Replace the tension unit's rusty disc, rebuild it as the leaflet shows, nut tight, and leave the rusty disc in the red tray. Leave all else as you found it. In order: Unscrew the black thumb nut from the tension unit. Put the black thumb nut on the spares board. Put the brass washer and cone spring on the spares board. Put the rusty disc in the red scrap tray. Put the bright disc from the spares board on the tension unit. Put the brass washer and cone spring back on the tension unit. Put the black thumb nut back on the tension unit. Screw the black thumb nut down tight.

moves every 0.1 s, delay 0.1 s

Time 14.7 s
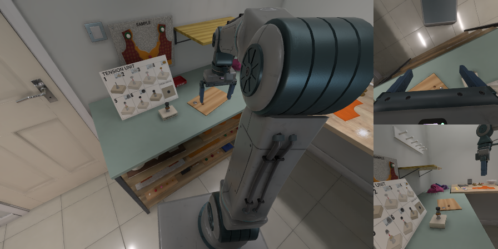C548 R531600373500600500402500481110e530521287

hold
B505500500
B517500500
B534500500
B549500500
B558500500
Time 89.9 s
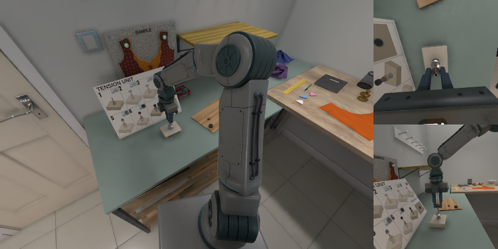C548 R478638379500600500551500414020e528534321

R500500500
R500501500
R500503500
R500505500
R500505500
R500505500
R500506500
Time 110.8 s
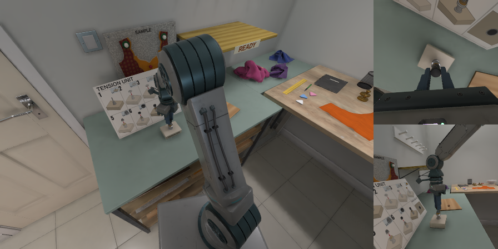C548 R478639379500600500554500584023e501532308

R499499500500516500500
hold
hold
R499499500500497500511
R499499500500492500500
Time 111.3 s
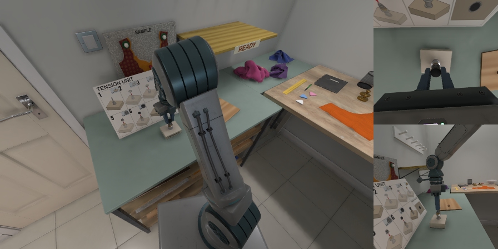C548 R478639379500600500579500561023e499533307

R500500499500473500500
R501501500500454500500e514497506
R501500500500442500500
R501499501500440500500
R500500500500440501500
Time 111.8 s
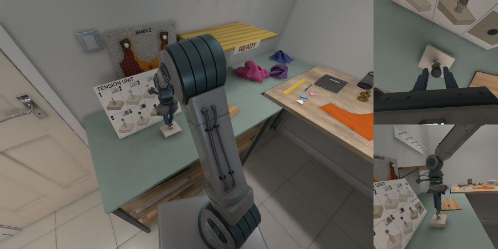C548 R478639379500600500536500593034e503532309

R500500500500440501500
R501500500500440500500
R500500499500440500500
R500500499500440500500
R501500500499440500500
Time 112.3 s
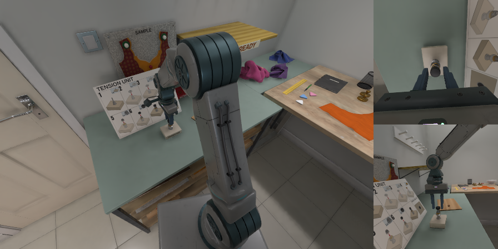C548 R478639379500600500438500579034e509532312

R501500500500439500500
R500500500500439500500
R500500500500440500500
R500500500499440500500
R500501501499440500500
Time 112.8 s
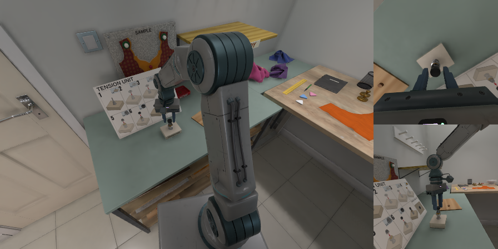C548 R478639379500600500401500487034e514532314

R500500500500440500500
R500500500500440500500
R500500500500440500500
R500500500500440501500
R501500500500440501500
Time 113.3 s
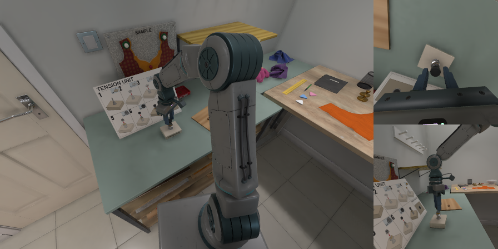C548 R478639379501600500460500408034e520533318

R501500499500440500500e517505509
R500500500500440500500
R500500500500440500500
R500500500500440500500
R500500500500440500500
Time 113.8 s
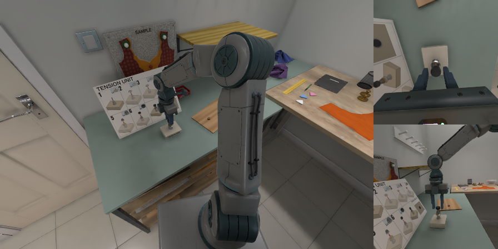C548 R478639379500600500559500419034e528535322

R500500500499440500500
R501500501499440500500
R500500500500439500500
R500500500500439501500
R500500499500444500486
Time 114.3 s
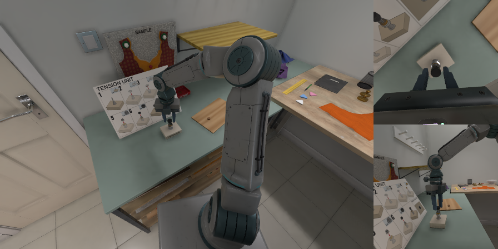C548 R478639379500600500600500509034e536539327

R501500500500465500500
R500500500500492500500
R500500500500523500500
R500500500500546500500
R500500500500558500500
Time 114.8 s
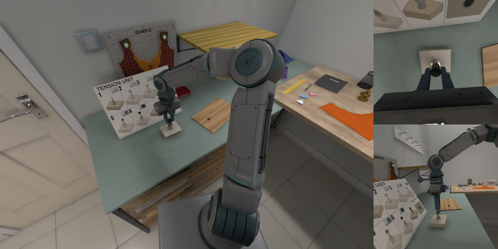C548 R478639379500600500588500547023e539541329

R500500500500560500500
R500500500500560500500
R500500500500560499500
R500500500500561499500
R500500500500561500500
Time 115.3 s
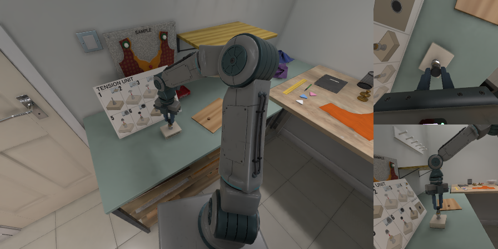C548 R478639379500600500587500451023e531536324

R500500500501560500500
R499500500500560499500
R499500500500560499500
R499500500500560500500
R499500500501560500500
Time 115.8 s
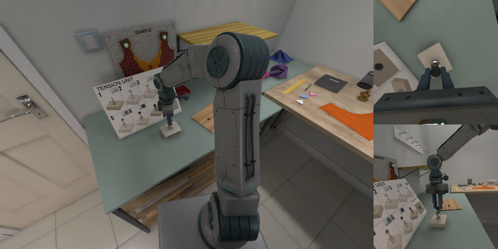C548 R478639379500600500501500400023e523533319

R499500500500560500500
R499500500500560499500
R499500500500560499500
R499500500500560500500
R499500500501560500500
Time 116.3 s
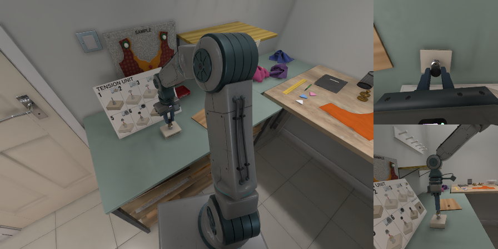C548 R478639379501600500415500448023e516532316

R499500500501560500500
R499500500500560500500
R499500500500560500500
R499500500500560500500
R499500500500561500500
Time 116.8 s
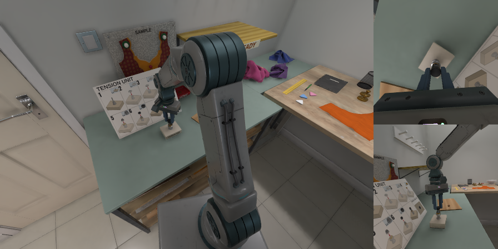C548 R478639379500600500411500546023e510532313

R499500500500561500500e491500496
R499500500500560500500
R499500500500560499500
R499500500500560499500
R499500500500560500500
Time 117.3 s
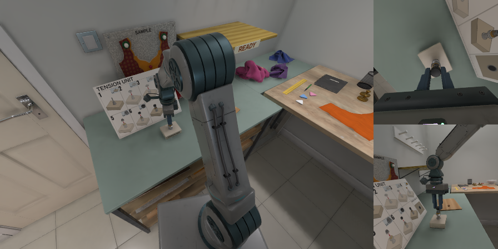C548 R478639379500600500495500600023e505532310

R499500500500560500500
R499500500500556500500
R499500500500537500500
R499500500500516500500
hold
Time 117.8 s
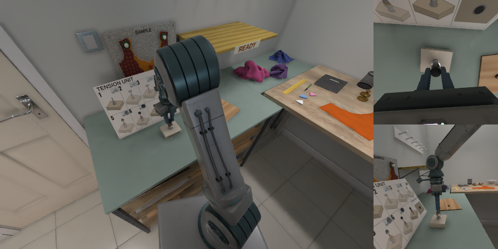C548 R479639379500600500577500564023e499533308

hold
R499500500500497500511
R499500500500492500500
R500500500500473500500
R501500500500454500500
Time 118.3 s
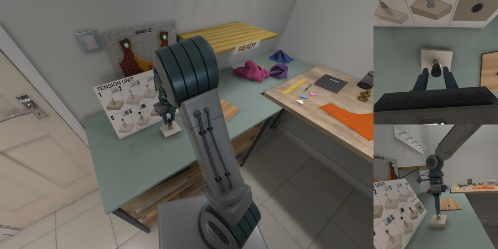C548 R478639379500600500576500565034e499533308

R501500500500442500500
R500500500500440500500
R500500500500440501500
R500500500500440501500
R501500500500440500500
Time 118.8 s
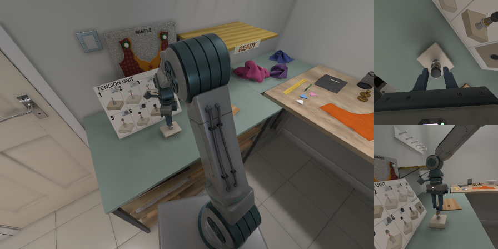C548 R478639379500600500496500600034e505532310

R500500500500440500500
R500500500500440500500
R501500500499440500500
R501500500499440500500
R500500500500440500500
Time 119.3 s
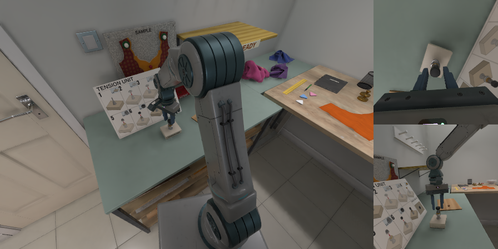C548 R478639379500600500412500547034e510532313

R500500500500439500500e515501507
R500500499500439500500
R501500500499440500500
R500500500500440501500
R500500500500440501500
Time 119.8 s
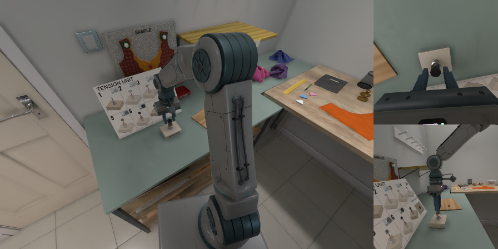C548 R478639378501600500415500448034e517532316

R500500500500440500500
R500500500500440500500
R500500500500440500500
R501500500500440500500
R500500500500440500500
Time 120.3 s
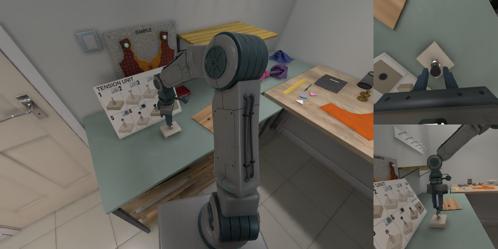C548 R478639379500600500501500400034e523533319

R500500500499440500500
R500500500499440500500
R500500500500440500500
R500501500500440501500e519508512
R500500500500440501500
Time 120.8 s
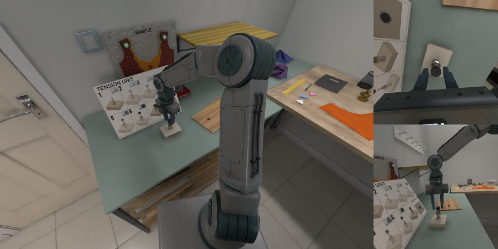C548 R478639379500600500586500450034e530536324

R501500501500440500500
R500500500500440500500
R500500499500444500485
R501500500499465500500
R500500500500491500500
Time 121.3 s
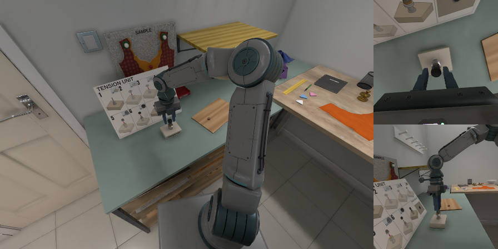C548 R478640379500600500588500547032e539541330

R500501500500523500500
R500502500500546500500
R500502500500558500496
R500503500500561500500
R500503500500561500500
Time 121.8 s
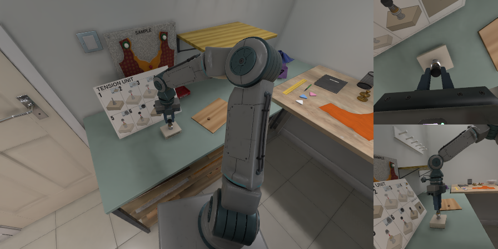C548 R478640379500600500599500511023e536539328

R500504500500561500500
R500504500500561499500
R500504500500561499500
R500504500500561499500
R499504500500561499500
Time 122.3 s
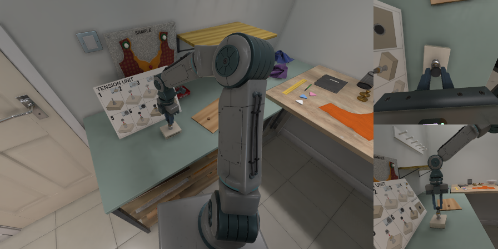C548 R478640379500600500560500420023e527535322

R499504500500561499500
R499504500500561499500
R499504500500561500500
R499504500500561500500
R499504500500561500500
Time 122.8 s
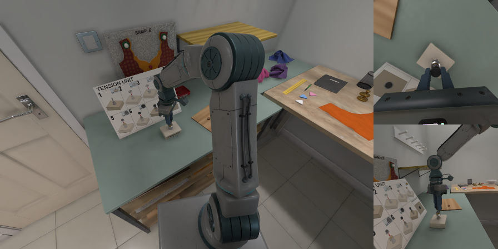C548 R478640379500600500462500408023e520533318

R499504500500561500500
R499504500500561499500
R499504500500561499500
R499504500500561499500
R499504500500561500500
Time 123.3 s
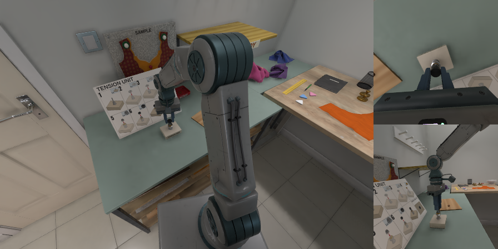C548 R478640379500600500401500485023e513532315

R499504500500561500500
R499504500500561500500e490501497
R499504500500561500500
R499504500500561500500
R499504500500561499500
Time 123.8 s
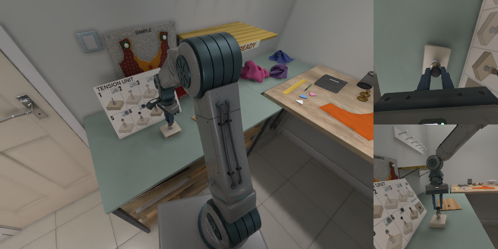C548 R478640379500600500437500578023e508532312

R499504500500561499500
R499504500500561500500
R499504500500561500500
R499504500500561500500
R499504500500557500500
